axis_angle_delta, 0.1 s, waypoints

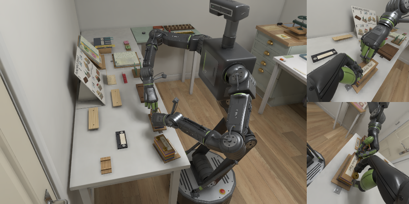R 401 -47 81, 0 0 -100, -1 100 0, 28, tips 15 25 124, 24 68 126, 6 68 125, -10 40 66, -21 39 59. L 379 44 78, -29 -63 -72, -91 42 0, 0, tips 16 -40 124, 23 -50 125, 5 -42 119, -10 -41 60, -21 -40 55. Base. Camera 636 999 927, -18 -78 -60, -98 21 1

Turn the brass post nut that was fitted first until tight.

right position: 0.0 0.1 -0.1; gripper: 2.9; thumb: 0.0 0.0 0.0; middle: 0.0 0.0 0.0; ring: 0.0 0.1 0.0; little: 0.0 0.0 0.0
left position: -0.4 0.1 -1.2; rotation: 0.60 0.79 -0.15 0.8; thumb: -0.1 -0.4 -0.1; index: 0.0 0.2 -0.1; middle: 0.1 -0.7 0.5; ring: 0.0 0.1 0.0; little: 0.0 0.1 0.0
base: 0.0 0.0 0.0
